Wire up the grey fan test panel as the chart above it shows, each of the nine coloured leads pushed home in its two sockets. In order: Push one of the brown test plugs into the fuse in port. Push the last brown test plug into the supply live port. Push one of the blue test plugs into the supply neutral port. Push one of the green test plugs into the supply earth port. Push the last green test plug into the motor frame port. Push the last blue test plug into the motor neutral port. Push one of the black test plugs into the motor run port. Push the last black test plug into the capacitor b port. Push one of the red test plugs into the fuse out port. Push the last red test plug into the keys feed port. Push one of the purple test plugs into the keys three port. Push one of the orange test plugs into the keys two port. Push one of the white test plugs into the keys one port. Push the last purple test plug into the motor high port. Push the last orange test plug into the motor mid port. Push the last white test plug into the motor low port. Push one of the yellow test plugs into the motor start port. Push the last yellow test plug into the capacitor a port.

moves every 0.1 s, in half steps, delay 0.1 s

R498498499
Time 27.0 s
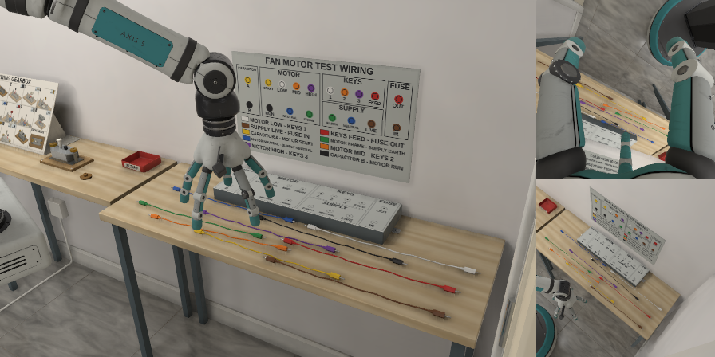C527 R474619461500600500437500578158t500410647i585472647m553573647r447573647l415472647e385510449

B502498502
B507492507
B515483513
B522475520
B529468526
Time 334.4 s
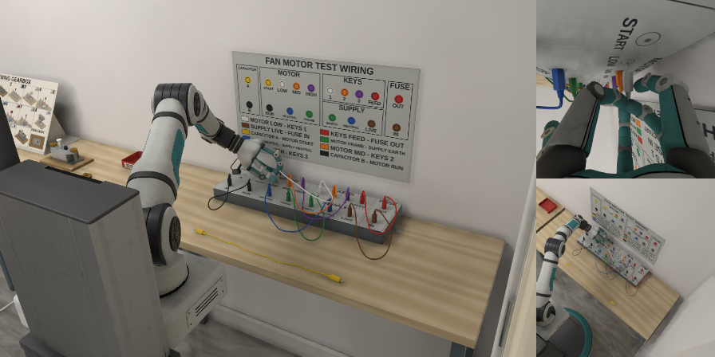C527 R501677608584553484554425539000t500494634i529492646m505504634r495505636l389464630e441592529

R492502504502500501500
R498508499504500505500
R501514496505500506500
R502518494505500506500
R502518494505500506500
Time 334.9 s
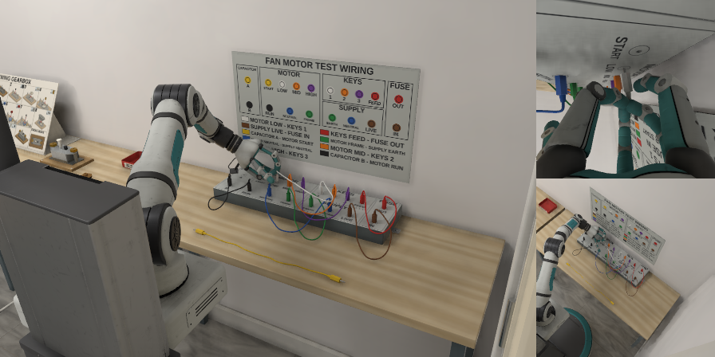C527 R499678609582556486556426536000t500494634i529492646m505504634r495505636l389464630e441592529

R502518494504500508500
R502520494
R502520494
R501522496
R502518497
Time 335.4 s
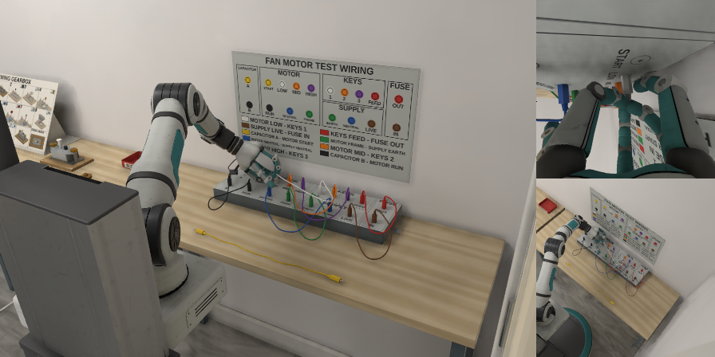C527 R499681608580559488559427535000t500494634i529492646m505505634r495505635l389464630e442591529

R503518495
hold
hold
R503510495t500497498i568477495m500502498r501501496l499499500
R503502495t500492498i581472486m502505498r498505496
R502498497t500488498i569476480m504509498r496509497l499499500
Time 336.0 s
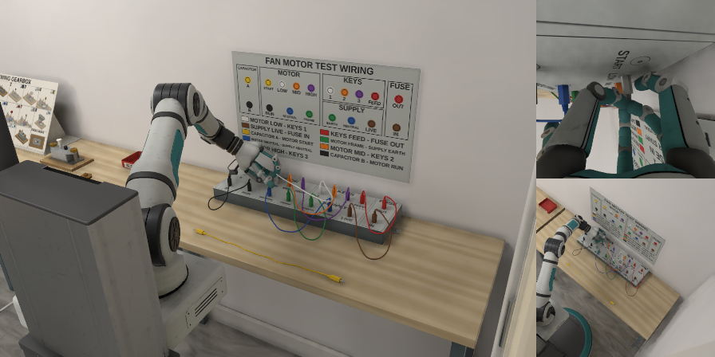C527 R499680608580559488559427534000t500493633i550490651m506506633r494507634l387464629e442591529

R501502496t500488499i555470473m505509499r495509498
R494502498497498505500t500495500i551468467m503505501r498504500
R488492497496498509500t500500501i533475470m501501501r499500501
R477476501498496521500t500503501i532476468
R471460504502496533500i528479469l498500498
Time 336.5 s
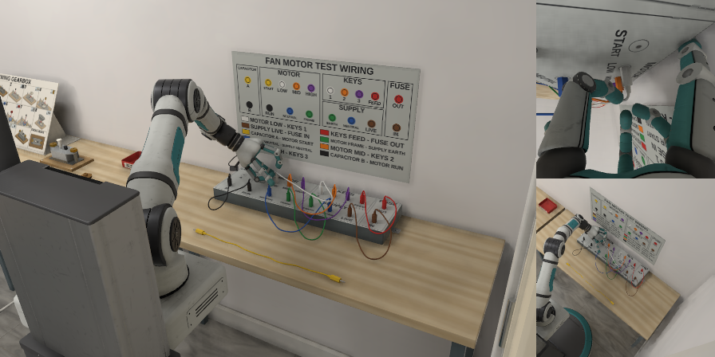C527 R499677608577562488562429532018t500482632i606473636m510514632r490514632l389463630e442586526

R476444500503496546500i515487477
R483436496505498549500i500499500
R496456488510506538500i495504507l497499497
R506484473512514525500i493506509
R517500454518524524500
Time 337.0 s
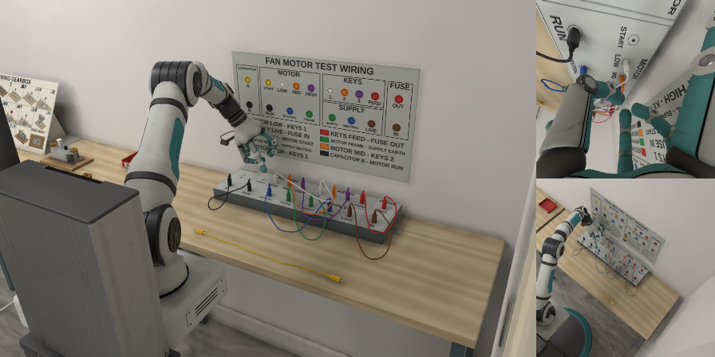C527 R493666608551586492584453527017t500484633i619460622m510514632r490513632l389464631e446574518

R524500436523536530500i496502505l498499498
R527500424523546530500i498501502
R528504420522550527500
R526506419520552521500
R527504417515556513500i503499497
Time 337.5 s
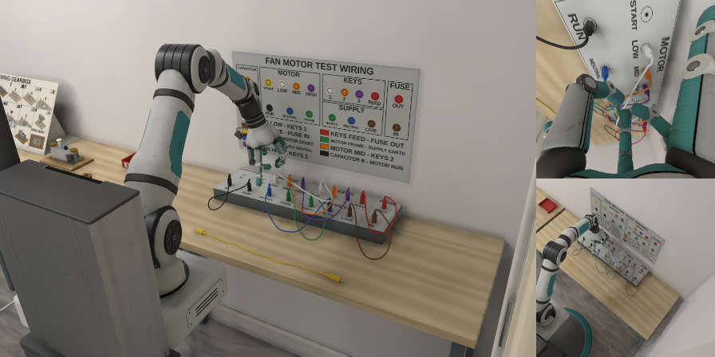C527 R499668590526596497595474485017t500484633i611464631m510514632r490513632l387463629e454561503

R527504417514558507500
R527506417513558506500l501500500
R526506416513558506500i502499498
R526506416511560505500l500500499
R527504414511560505500i501500499l498500498
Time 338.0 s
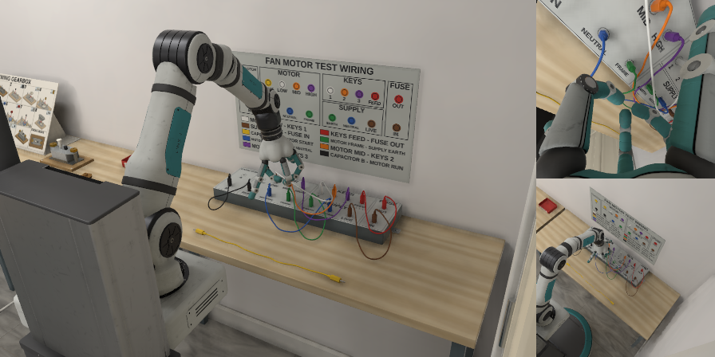C527 R506670568517598498574486434017t500484633i613463629m510514632r490513632l390464632e456553490

R527506417510560507500l498500498
R526506416508558506500
R526506416508558506500l498499498
R526506416507560507500l498499498
R529506415505560506500
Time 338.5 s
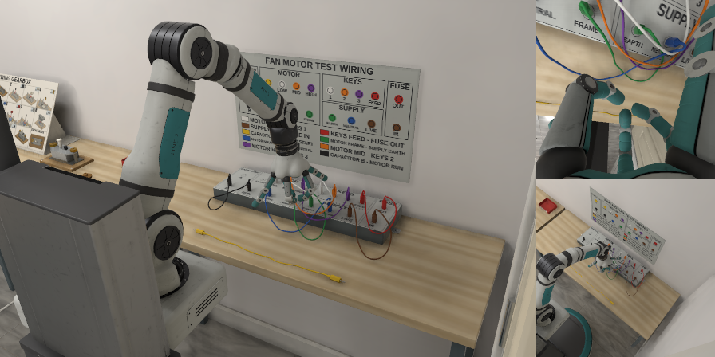C527 R513672545511599499527496404017t500484633i613463629m510514632r490513632l392465634e458548479

R527506417505560506500
R526506416505558506500
R526506416503558507500
R526506416503560507500
R526514419503556507500
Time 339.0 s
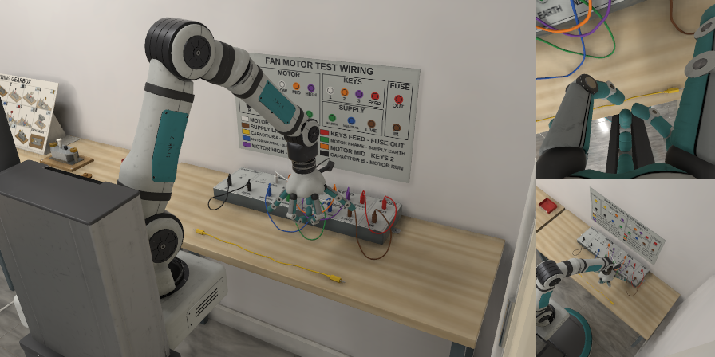C527 R521674521503600500465501406017t500484633i613463629m510514632r490513632l393465634e460546470

R525524420501548506500
R522544425499534504500
R520558436499520502500
R514554451
R510540468
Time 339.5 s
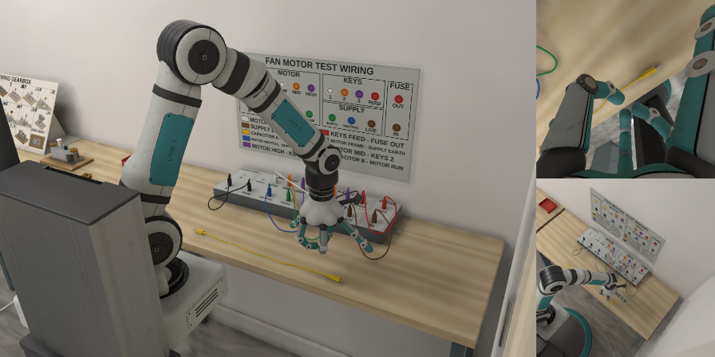C527 R526685504499600500440500420017t500484633i613463629m510514632r490513632l393465634e468548468

R503520485
R499506494
hold
hold
hold
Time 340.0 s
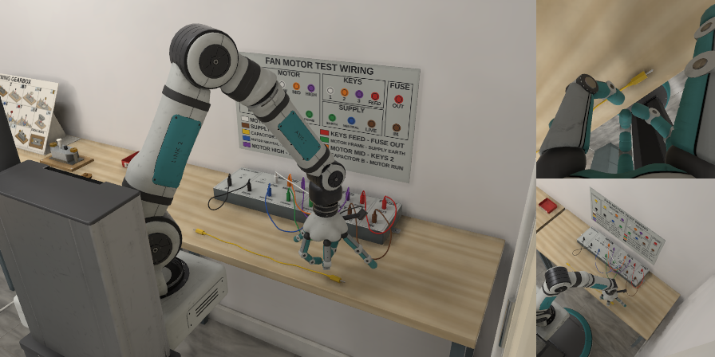C527 R527689501500600500441500419017t500484633i613463629m510514632r490513632l393465634e469549468

R500498500500502500500
R500512500500498500500
R497534501500492500500
R497548501500488500500
R497544501501488498500
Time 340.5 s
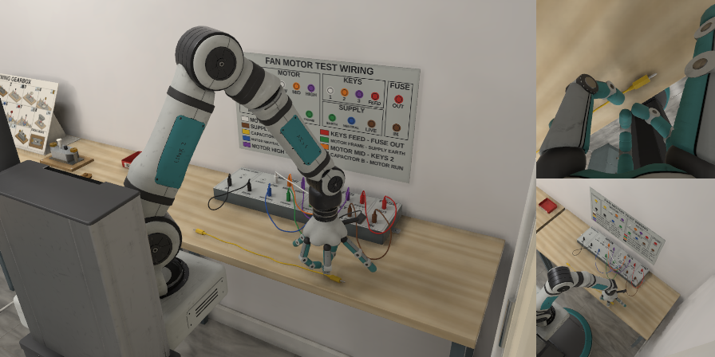C527 R527695501500600500445500417017t500484633i613463629m510514632r490513632l393465634e473552471

R497534501501492498500
R497524501500496500500
R498514499
hold
Rl496499497
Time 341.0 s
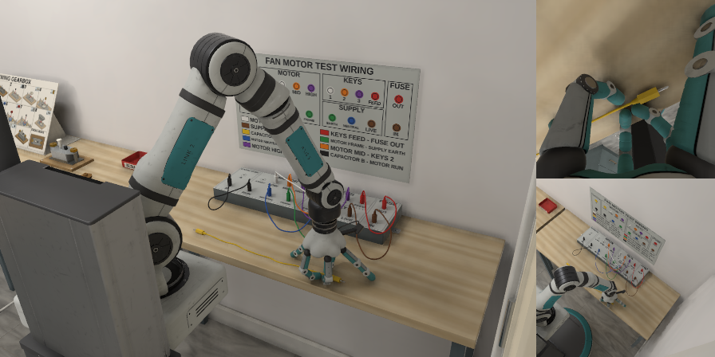C527 R527701502500600500448500415016t500484632i613463629m510514632r490513632l392465634e477554473

Rl496499496
Rl496499496
Rt500503500m498498500r502498500l497499497
Rt500505500m498496500r503497500
Rm498496500r503497500
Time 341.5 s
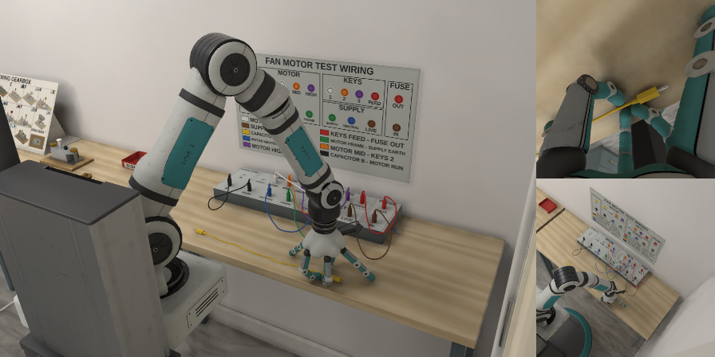C527 R526701502500600500448500415012t500487632i613463629m508512632r492511632l388464629e477554473

Rt500505500m498496500r503496500
Rt500505500m497497500
Rm497497500r503496500
Rt500505500m497496500r503496500
Rt500505500m496496500r504495501
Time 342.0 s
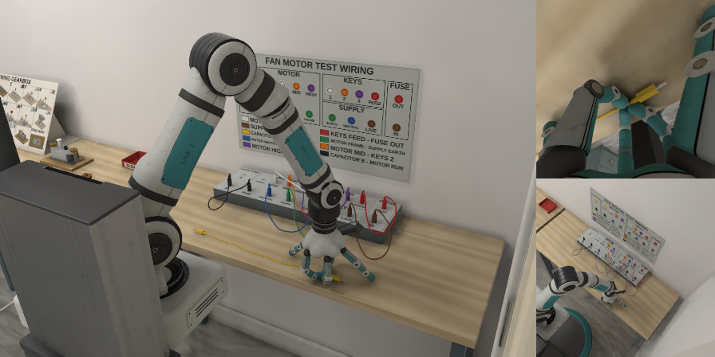C527 R526701502500600500448500415003t500492633i613463629m507508633r494507633l387463629e477554473

Rt500501499m495495501r502498500
Rm495494500r501500498
Rt500506496i499500501m496496496r505495496
Rt500513490i496501504m494492490r509490491l504501504
Rt500519484i494502505m490488485r512486486l506502505
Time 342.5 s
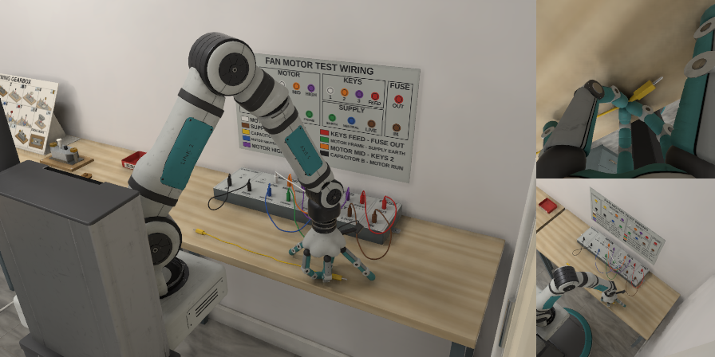C527 R526701502500600500448500415000t500493634i611464631m505506634r494506634l389464631e477554473

Rt500519482i494502506m489486484r513485484l506502505
R500498500i494502505m489486484l506502505
R500492500i494502505l506502505
R498478499i494502505l506502505
R496462499i494502505l506502504
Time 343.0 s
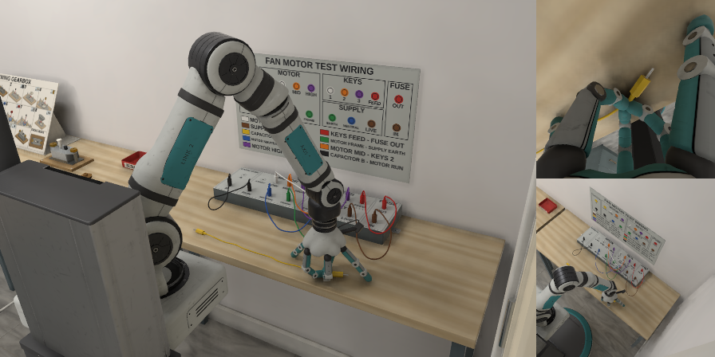C527 R526699502500600500448500415000t500495633i603467638m505504633r495505633l397467638e475553472

R494448501l506502504
R491438503i498501501l505502503
R491448503l505502503
R496472502i499500501l504501502
Ri496501502l504501502
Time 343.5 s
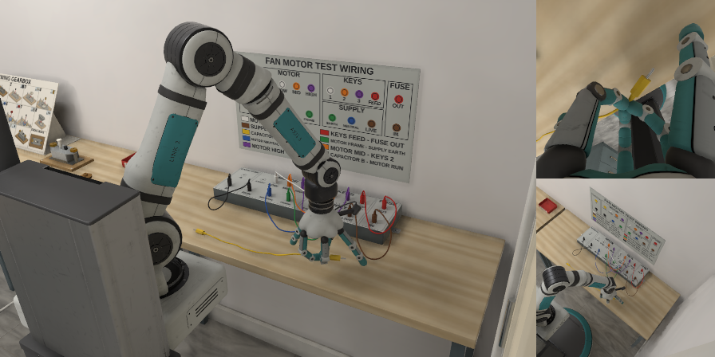C527 R525687503500600500448500415000t500495633i599468640m505504633r495505633l405469642e467548468

Ri496501502l504501502
Ri498501501l504501502
Ri497501501
R498500499i496501502l503501501
hold
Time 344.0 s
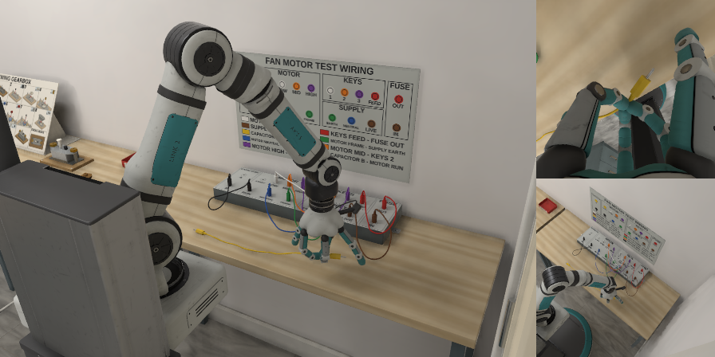C527 R525687503500600500448500415000t500495633i593470643m505504633r495505633l410471645e467548468

Ri496501502
hold
hold
hold
Ri498501500l491497495
Ri491503503l487496492
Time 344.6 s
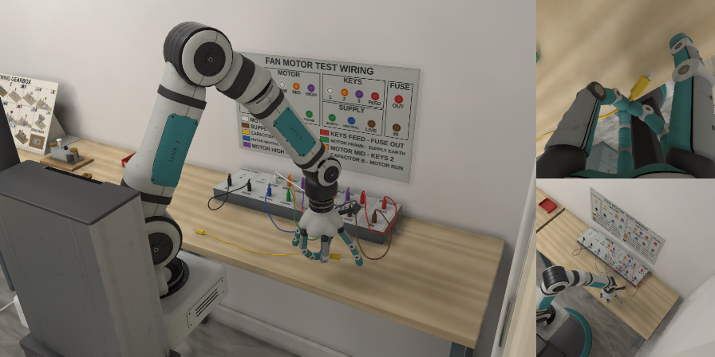C527 R525687503500600500448500415000t500495633i589471645m505504633r495505633l409470644e467548468

Ri484505506l486496492
Ri484505505l488496491
Ri484505504l490497492
Ri483505503l492497493
Ri483505502
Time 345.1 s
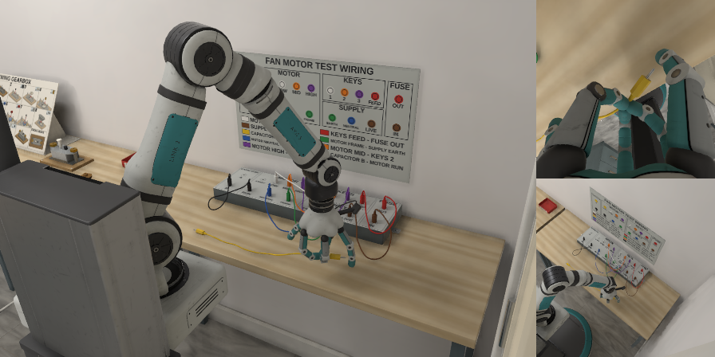C527 R525687503500600500448500415000t500495633i566478652m505504633r495505633l391465632e467548468

Ri484505501
Ri486505501
Ri488504501
Ri489504500
Ri488504500
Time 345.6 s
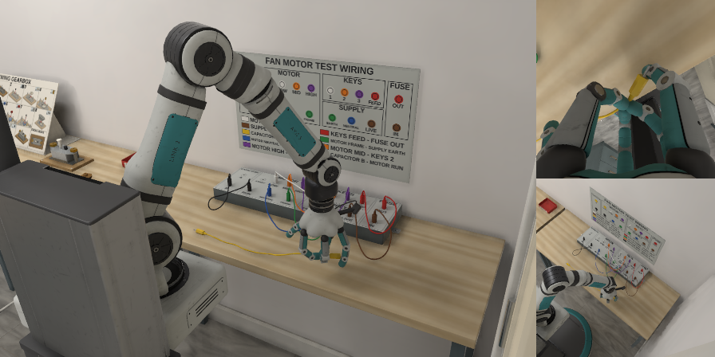C527 R525687503500600500448500415000t500495633i546485654m505504633r495505633l389464630e467548468

Ri488504499
Ri488504499
Ri488504498
Ri488503498
Ri489503498
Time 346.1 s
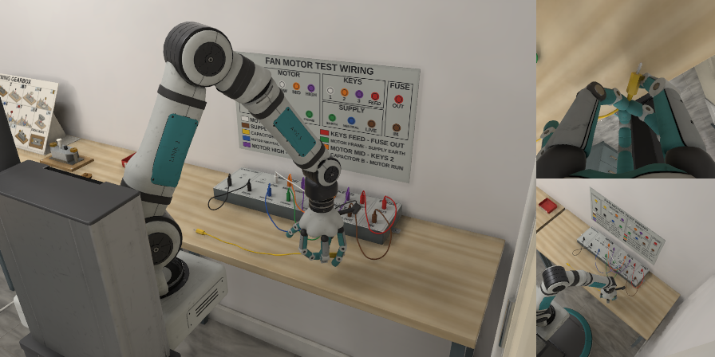C527 R525687503500600500448500415000t500495633i529491652m505504633r495505633l389464630e467548468

Ri489502498
Ri490502498
Ri490502498
R494490501500496500500i489503497
R491474503500490500500i488503495
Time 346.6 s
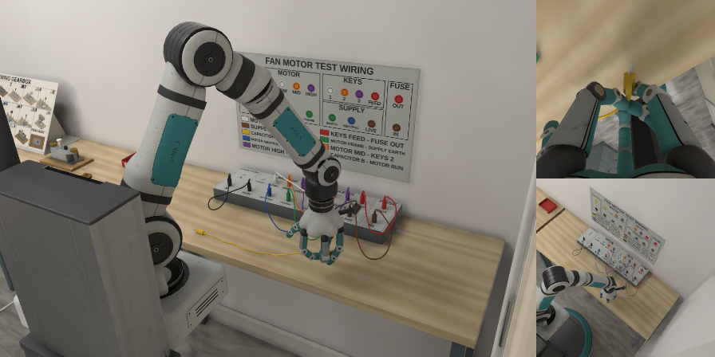C527 R524687503500600500449500414000t500495633i516495650m505504633r495505633l389464630e466548468

R483450510501482498500i486504493
R475426515501472498500i485504491
R465412522500466500500i485503491
R458410527498464499500i485502491
R449414536499462497500
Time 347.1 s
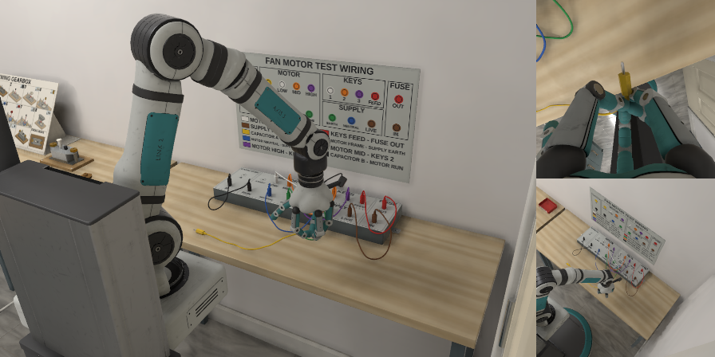C527 R516665509502600500476500403000t500496632i508498646m505505633r494505634l389464630e451542461

R440422542499460494500
R435428545498460496500i485501491
R431430548498462496500
R430432549498462496500i485501491
R430432549498462496500
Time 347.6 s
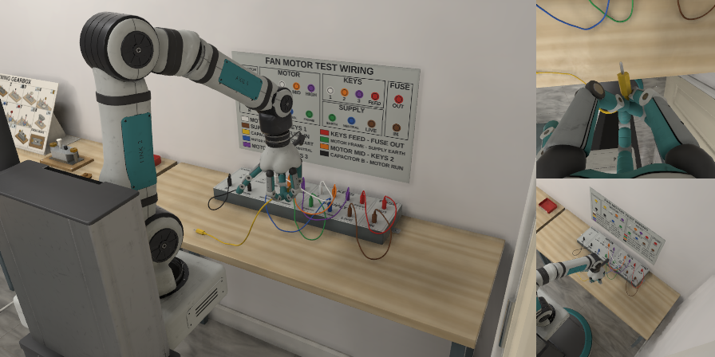C527 R497646522508600500513498401000t500496632i508497646m505505633r494505634l389464630e436540451

R431432548496462495500
R431432548496462495500
R436438551496462495500
R446448555495460494500
R463470562492458490500
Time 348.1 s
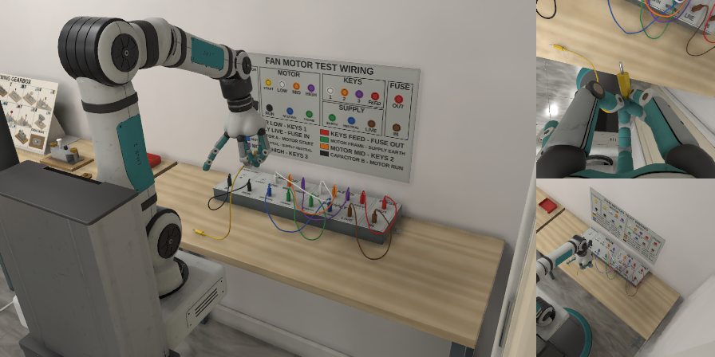C527 R481631534514599499544493411000t500496632i508497646m505505633r494505634l389464630e433540446

R483496568491454484500i485502491
R498518574488454482500
R508528578486454478500
R514534579484452477500
R512534578483452479500
